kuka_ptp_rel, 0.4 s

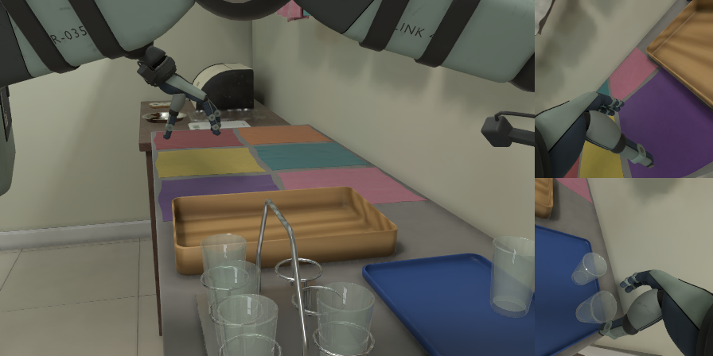R joints 117 36 12 50 -5 -43 -53, 654 -415 126, -1 0 -100, 91 42 -1, 66, tips 12 0 104, 20 78 105, 5 79 105, -8 34 55. L joints 161 2 -10 138 -8 14 -9, 433 237 138, 0 0 -100, -100 0 0, 81, tips 13 10 103, 18 -89 104, 3 -89 105, -11 -90 102. Torso joints 674. Base. Camera 175 -711 342, 39 87 -29, 91 -40 0

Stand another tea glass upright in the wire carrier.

R: PTP_REL {A1 -1.17, A2 -0.04, A3 0.37, A4 -0.43, A5 -0.36, A6 0.51, A7 0.04}
R: GRIP(66.1)
